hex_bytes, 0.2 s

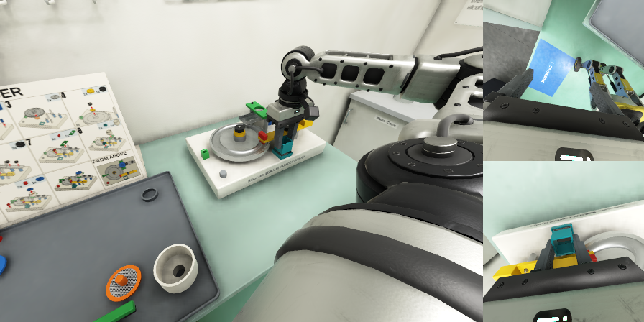R 124 326 446, 0 100 0, -86 0 -52, 35. L -428 224 -287, 0 100 0, 68 0 73, 110. Base. Head -47 42. Camera 421, 0 67 74, 100 0 0

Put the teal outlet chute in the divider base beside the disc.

80B80781B800800800CCC800800800800800800000800800800800800
